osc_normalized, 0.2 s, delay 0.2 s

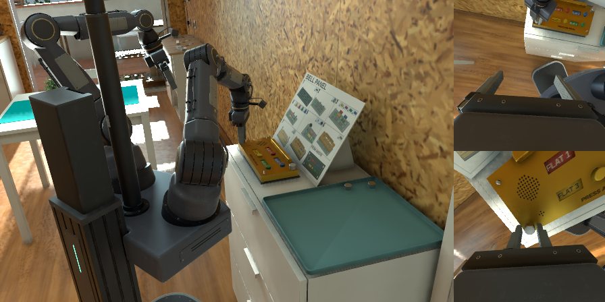R 540 67 863, 0 0 -100, -88 -48 0, 30. L 336 213 1123, 27 -15 -95, -50 -86 0, 110. Base. Camera -556 -875 1493, 66 62 -43, 66 -75 -7

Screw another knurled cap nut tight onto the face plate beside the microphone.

[0.000, 0.000, 0.000, -0.001, -0.001, 0.708, 0.45, 0.000, 0.000, 0.000, 0.000, 0.000, 0.000, -1.00, 0.000, 0.000, 0.000]
